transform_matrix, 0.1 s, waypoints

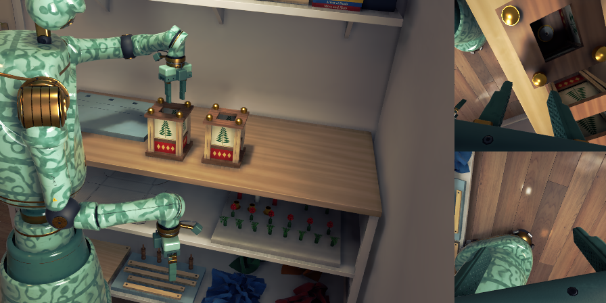R 371 -297 680, 0 0 -100, 0 -100 0, 110. L 479 154 1037, 1 0 -100, 91 41 0, 48. Base. Camera 180 -1328 1625, 29 84 -47, 95 -29 6
right matrix: 1.000 0.000 -0.001 0.371 0.000 -1.000 0.001 -0.297 -0.001 -0.001 -1.000 0.680; gripper: 0.110
left matrix: -0.410 0.912 0.006 0.479 0.912 0.410 -0.005 0.154 -0.007 0.003 -1.000 1.037; gripper: 0.048
base: 0.000 0.000 0.000

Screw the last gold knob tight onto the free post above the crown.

right matrix: 1.000 0.000 0.000 0.370 0.000 -1.000 0.000 -0.297 0.000 0.000 -1.000 0.681
left matrix: -0.547 0.837 -0.002 0.445 0.837 0.547 -0.007 0.144 -0.005 -0.006 -1.000 1.057
